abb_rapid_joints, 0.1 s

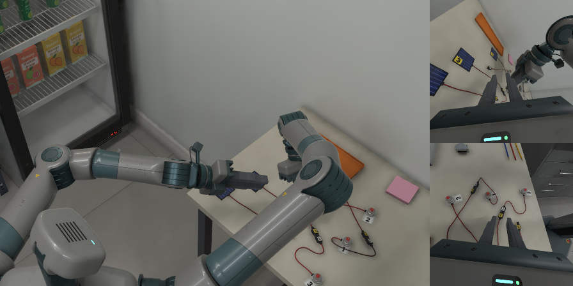R joints -32 132 8 94 118 -96 -21, 430 -599 64, -51 -26 -82, -51 86 5, 30. L joints 87 -12 -84 91 -133 39 121, 492 -454 111, 20 -90 -38, -13 -41 90, 26. Torso joints 525. Camera -532 -294 1451, 66 -2 -75, 1 -100 3
T_ROB_R: MoveAbsJ [-31.8,132.2,8.2,93.7,117.8,-95.7,-20.5], vmax, fine, tool0;
T_ROB_R: g_MoveTo 29.9;
T_ROB_L: MoveAbsJ [87.1,-12.5,-83.7,91.2,-133.3,38.6,121.1], vmax, fine, tool0;
T_ROB_L: g_MoveTo 25.9;
Set_torso [524.6];

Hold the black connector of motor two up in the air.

T_ROB_R: MoveAbsJ [-30.6,130.4,11.9,95.2,115.8,-91.8,-26.8], vmax, fine, tool0;
T_ROB_L: MoveAbsJ [89.0,-12.3,-84.9,86.9,-126.8,34.0,116.1], vmax, fine, tool0;
Set_torso [523.5];
